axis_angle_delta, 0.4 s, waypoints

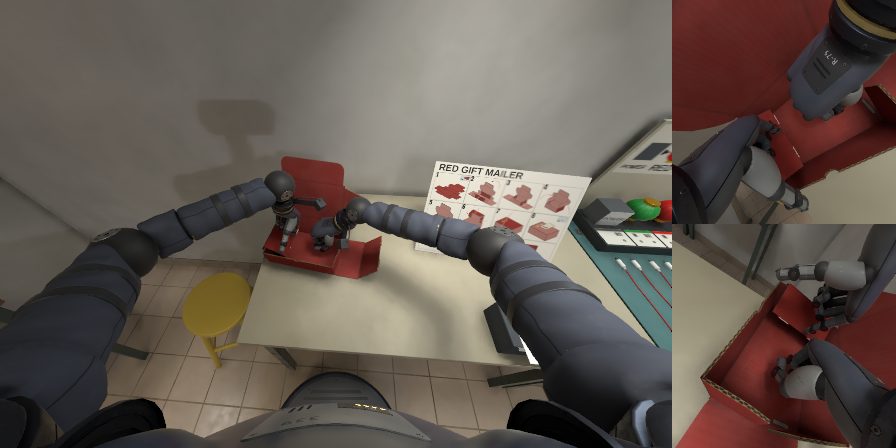R 554 42 808, -1 0 -100, 27 96 -1, 0, tips 35 65 102, 20 42 64, 5 41 64, -10 37 58, -22 38 54. L 537 150 870, -45 22 -86, -87 11 48, 72, tips 15 12 123, 15 -106 124, 6 -43 74, -10 -40 66, -22 -39 60. Base. Head 0 50. Camera 127 0 1442, 64 0 -77, 0 -100 0

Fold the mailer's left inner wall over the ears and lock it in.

right position: -1.2 0.3 -1.3; rotation: -0.18 0.93 -0.31 11.8; thumb: 0.0 0.0 0.0; index: 0.0 0.0 0.1; middle: 0.0 0.0 0.0; ring: 0.0 0.0 0.0; little: 0.0 0.0 0.1
left position: 0.0 0.0 0.0; thumb: 0.0 0.0 0.0; index: 0.0 0.0 0.0; middle: 0.1 0.1 -0.1; ring: 0.0 0.0 -0.1; little: 0.1 0.0 -0.1
base: 0.0 0.0 0.0
head: 0.1 -0.1
